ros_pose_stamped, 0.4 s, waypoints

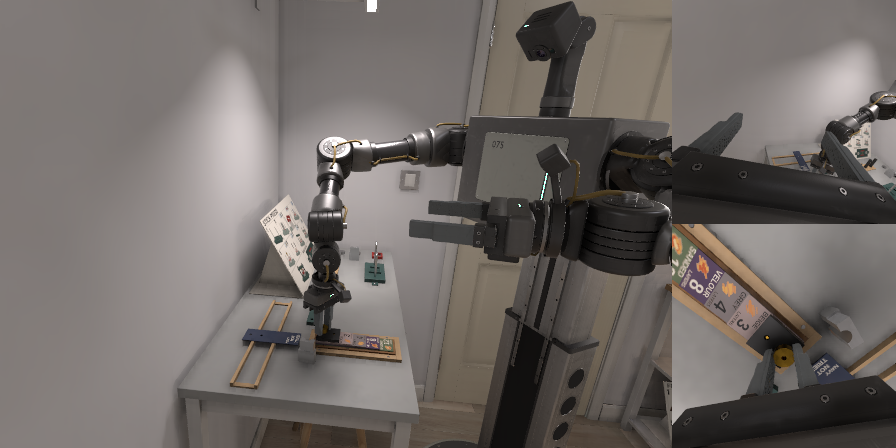R 512 -185 52, 0 -1 -100, 88 47 0, 25. L 519 207 471, 68 -73 -7, -73 -68 1, 110. Base. Camera 813 582 593, -37 -88 -29, -93 37 5
right_pose: {position: {x: 0.5121, y: -0.1847, z: 0.0519}, orientation: {x: 0.515, y: 0.857, z: -0.003, w: 0.000}}
right_gripper: {position: 0.0253}
left_pose: {position: {x: 0.5186, y: 0.2072, z: 0.4705}, orientation: {x: 0.672, y: -0.289, z: 0.623, w: 0.277}}
left_gripper: {position: 0.1100}
base: {forward: 0.0000, left: 0.0000, turn_left: 0.000}

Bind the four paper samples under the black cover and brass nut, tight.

right_pose: {position: {x: 0.5120, y: -0.1844, z: 0.0519}, orientation: {x: 0.815, y: 0.579, z: -0.002, w: 0.001}}
right_gripper: {position: 0.0143}
left_pose: {position: {x: 0.5185, y: 0.2070, z: 0.4706}, orientation: {x: 0.672, y: -0.289, z: 0.623, w: 0.277}}
